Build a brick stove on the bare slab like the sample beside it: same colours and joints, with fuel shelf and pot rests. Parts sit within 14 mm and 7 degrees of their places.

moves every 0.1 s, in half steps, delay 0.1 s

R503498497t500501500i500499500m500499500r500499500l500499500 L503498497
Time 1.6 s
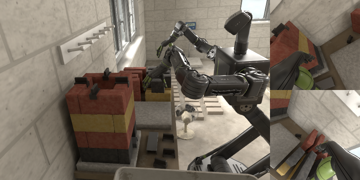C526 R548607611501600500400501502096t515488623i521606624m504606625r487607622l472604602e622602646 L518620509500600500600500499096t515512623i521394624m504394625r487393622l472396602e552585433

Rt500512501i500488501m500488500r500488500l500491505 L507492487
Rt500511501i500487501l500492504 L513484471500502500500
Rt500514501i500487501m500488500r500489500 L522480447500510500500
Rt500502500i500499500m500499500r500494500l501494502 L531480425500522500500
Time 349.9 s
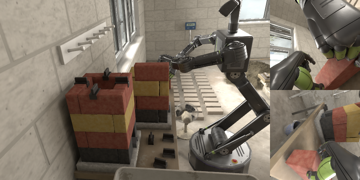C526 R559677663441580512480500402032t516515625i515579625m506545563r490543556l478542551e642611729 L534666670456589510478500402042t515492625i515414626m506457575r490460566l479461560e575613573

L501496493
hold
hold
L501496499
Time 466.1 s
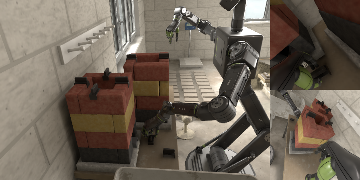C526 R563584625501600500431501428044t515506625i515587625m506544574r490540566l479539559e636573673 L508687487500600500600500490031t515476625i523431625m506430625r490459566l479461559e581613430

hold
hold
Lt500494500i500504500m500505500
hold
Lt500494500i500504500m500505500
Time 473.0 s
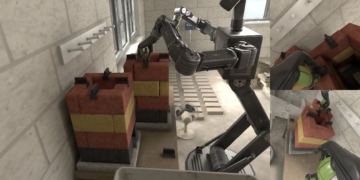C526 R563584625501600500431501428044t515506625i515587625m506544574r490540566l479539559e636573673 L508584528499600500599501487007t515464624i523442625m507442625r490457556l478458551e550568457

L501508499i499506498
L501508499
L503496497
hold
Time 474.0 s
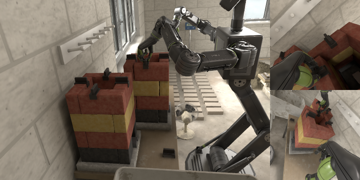C526 R563584625501600500431501428044t515506625i515587625m506544574r490540566l479539559e636573673 L508585528499600500599501487007t515464624i523442625m507442625r490457556l478458551e550569457

Lt500501500i500499500m500499500
Lt500502500i500497500m500497500
Lt500504500i500495500m500495500
Lt500510500i500490500m500490500r500502502l500501502
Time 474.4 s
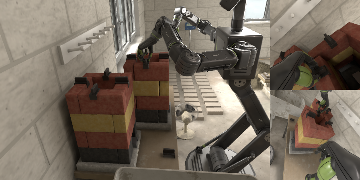C526 R563584625501600500431501428044t515506625i515587625m506544574r490540566l479539559e636573673 L508585528499600500599501487011t515466625i523441625m507441625r490457556l478458551e550569457

Lr500502506l500501503
Lt500506500r500500505l501503504
Lr500501503l501501505
Lr500500502l500500503
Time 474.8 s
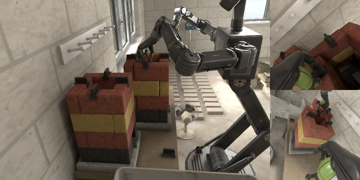C526 R563584625501600500431501428044t515506625i515587625m506544574r490540566l479539559e636573673 L508585528499600500599501487029t515475625i523431625m507431625r490459561l478460554e550569457

Lr500500502l500500503
L501484499r500500502
L503464497r500500502
L507456484r500500502l501500501
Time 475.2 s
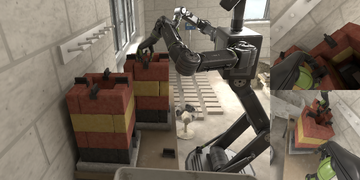C526 R563584625501600500431501428044t515506625i515587625m506544574r490540566l479539559e636573673 L508585528500600500599500487030t515476625i523431625m507431625r490459563l478461558e550569457

L513462466r500500502
L520482440500506500500l500500501
L528508417500514500500
L529528407501524499500
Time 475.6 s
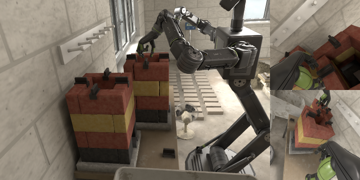C526 R563584626501600500431501428044t515506625i515587625m506544574r490540566l479539559e636573673 L510577521499600500599501486030t515476625i523431625m507431625r490459565l479461559e552566452

L528534411501532499500
L528538417500536500500
L527538421500536500500
L525538423500536500500e579518426
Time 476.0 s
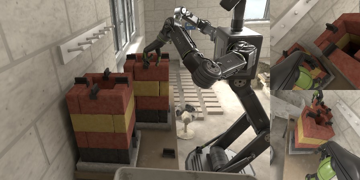C526 R563584625501600500431501428044t515506625i515587625m506544574r490540566l479539559e636573673 L515583504500600500595500467030t515476625i523431625m507431625r490459566l478461560e565575432

L525540423500536500500
L525542423500536500500
L526544425500536500500
L524546427500536500500
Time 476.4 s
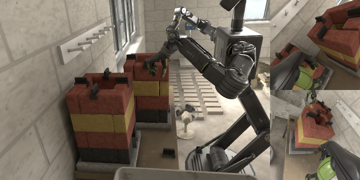C526 R563584625501600500431501428044t515506625i515587625m506544574r490540566l479539559e636573673 L522594485500600500580500440030t515476625i523431625m507431625r490459566l478461560e583579417

L523552431500536500500
L522558436499536501500
L520562440499536501500
L519570447500538500500
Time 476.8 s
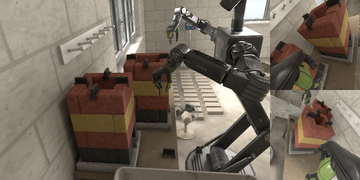C526 R563584625501600500431501428044t515506625i515587625m506544574r490540566l479539559e635573673 L526605471500600501561500421030t515476625i523431625m507431625r490459566l478461560e599578410

L517574453500538500500
L514578461499536501500
L513582468497536500500
L510584477497538500500
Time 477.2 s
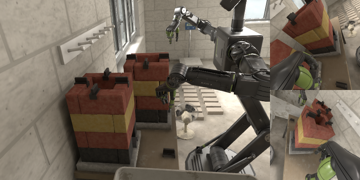C526 R563584625501600500431501428044t515506625i515587625m506544574r490540566l479539559e635573673 L530622460500600501536501407030t515476625i523431625m507431625r490459566l478461560e604577408

L507586484499538501500
L505588491500538500500
L504588496500536500500
L504590498499534501500e464538518
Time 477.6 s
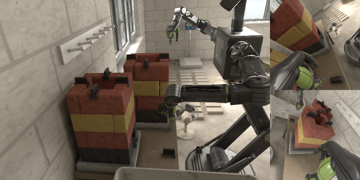C526 R563584625501600500431501428044t515506625i515587625m506544574r490540566l479539559e635573673 L531641456501600501509501400030t515476625i523431625m507431625r490459566l478461560e599583410

L503596500499534501500e463542523
L503598500499526501500e464544524
L503598500499516501500
L504578498499508501500
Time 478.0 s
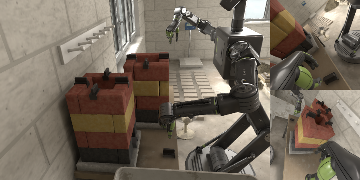C526 R563584625501600501431501428044t515506625i515587625m506544574r490540566l479539559e635573673 L531662456501600500485501401030t515476625i523431625m507431625r490459566l478461560e592592415

L503556500
L503530500
L503510500
hold
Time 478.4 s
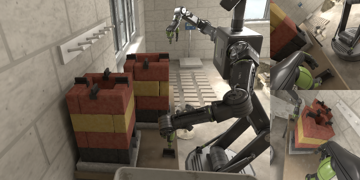C526 R563584625501600501431501428044t515506625i515587625m506544574r490540566l479539559e635573673 L531676456500600500481500402030t515476625i523431625m507431625r490459566l478461560e589599418

hold
L497508503
L496522504
L496536504
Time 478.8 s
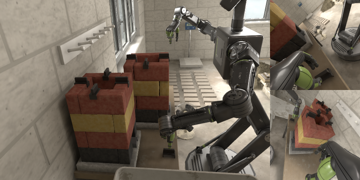C526 R563584625501600500431501428044t515506625i515587625m506544574r490540566l479539559e635573673 L531677456500600500482500402030t515476625i523431625m507431625r490459566l478461560e589599418

L497542503
L500538500
L501528499
L503514500
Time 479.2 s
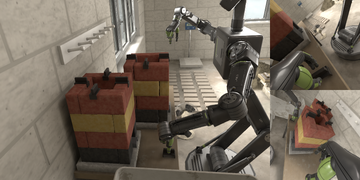C526 R563584625501600500431501428044t515506625i515587625m506544574r490540566l479539559e635573673 L530686457500600500482500402030t515476625i523431625m507431625r490459566l478461560e586604422

hold
hold
hold
Lt500494500i500505500m500504500
hold
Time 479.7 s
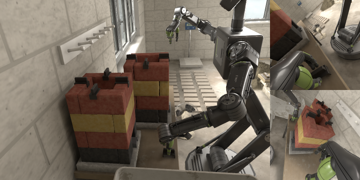C526 R563584625501600500431501428044t515506625i515587625m506544574r490540566l479539559e635573673 L530688457500600500482500402030t515476625i523431625m507431625r490459566l478461560e586605422

Lt500494500i500505500m500504500
Lt500495500i500505500m500505500
Lt500495500i500505500
Lt500495500i500505500m500505500
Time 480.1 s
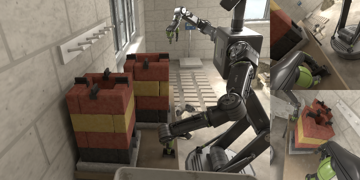C526 R563584625501600500431501428044t515506625i515587625m506544574r490540566l479539559e635573673 L530688457500600500482500402016t515468625i523437625m507437625r490459566l478461560e586605422

Lt500495500i500505500m500505500
Lt500495500i500505500m500505500
Lt500500499i500501499m500502500
Lt501493498i499503499m499502499
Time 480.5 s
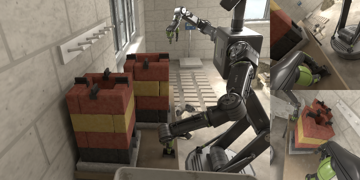C526 R563584625501600500431501428044t515506625i515587625m506544574r490540566l479539559e635573673 L530687457500600500482500402009t515465625i524441626m507441626r490459566l478461560e586605422

Lt501487496i499505498m499504498r500500497l501500497
Lt502483495i499507498m499506497
L500488500r500500497
L500472500i499508497m500507497r500500497l501499497
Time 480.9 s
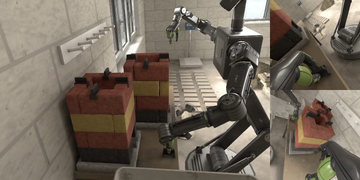C526 R563584625501600500431501428044t515506625i515587625m506544574r490540566l479539559e635573673 L530687457500600500482500402007t515464625i524441626m506441625r490459563l479461557e586605422

L500456500t501485495i498509497
L501446501r500500497
L501456501r500500497l500500498
L500476500
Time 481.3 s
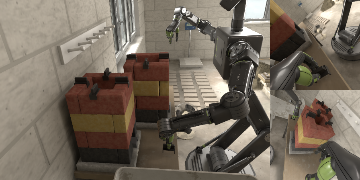C526 R563584625501600500431501428044t515506625i515587625m506544574r490540566l479539559e635573673 L530679457500600500482500402007t515464625i523442626m506441625r490459560l479460554e588602420

Lr500499497l500500498
hold
hold
Lr499499499l500499499
hold
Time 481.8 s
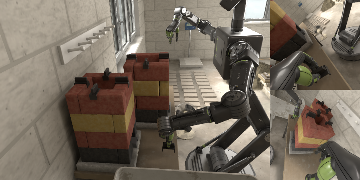C526 R563584625501600500431501428044t515506625i515587625m506544574r490540566l479539559e635573673 L530677457500600500482500402007t515464625i523442626m506441625r490458557l479459552e588601419

L504498501
hold
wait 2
L500474500e500484494
L500448500e502472489
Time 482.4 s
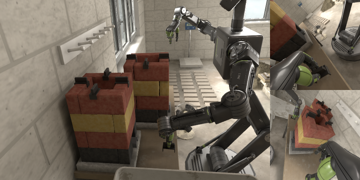C526 R563584625501600501431501428044t515506625i515587625m506544574r490540566l479539559e635573673 L530678457500600500482500402007t515464625i523442626m506441625r490458556l478459551e588601419

L500420500500496500500e511464483
L501402501500492500500e518458478
L501390501500486500500
L501388501501480499500
